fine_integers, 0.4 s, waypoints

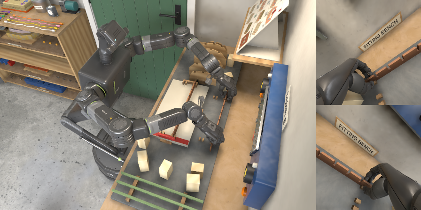R 690 -163 54, 1 0 -100, 100 0 1, 15, tips 15 33 124, 24 62 125, 6 63 125, -10 40 66, -21 39 59. L 690 124 54, 1 0 -100, -100 0 -1, 14, tips 15 -33 124, 23 -62 125, 7 -62 125, -10 -41 65, -21 -39 59. Base. Camera 755 -819 1071, -30 58 -76, 92 37 -8
68977,-16271,5362,22155,22212,107,1471,1531,3265,12410,2362,6161,12506,591,6309,12472,-969,3994,6587,-2114,3899,5920,68978,12446,5434,-22155,22151,-125,1402,1534,-3290,12416,2336,-6155,12530,655,-6228,12495,-1019,-4071,6518,-2132,-3945,5886,0,0,0

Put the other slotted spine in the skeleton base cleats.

68987,-16343,4935,22147,22205,134,1225,1481,3483,12367,2361,6041,12493,592,6209,12470,-961,3988,6544,-2138,3943,5885,68991,12503,5005,-22149,22145,-149,988,1526,-3655,12275,2336,-6029,12482,655,-6044,12466,-1018,-4014,6486,-2072,-3946,5879,-6,3,-1
